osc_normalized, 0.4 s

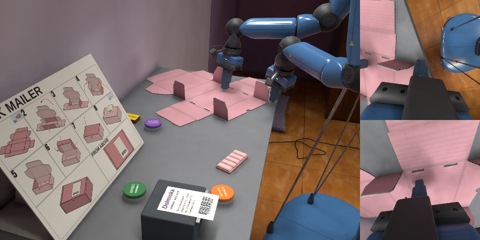R 526 22 23, 3 16 -99, -98 20 0, 0. L 322 18 27, 23 -25 -94, -93 22 -29, 0. Base. Camera -116 1183 575, 53 -71 -47, -80 -60 1

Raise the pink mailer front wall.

[0.002, 0.021, -0.072, 0.001, -0.001, -0.010, 1.00, 0.043, 0.020, 0.031, -0.006, -0.004, -0.014, 1.00, 0.000, 0.000, 0.000]
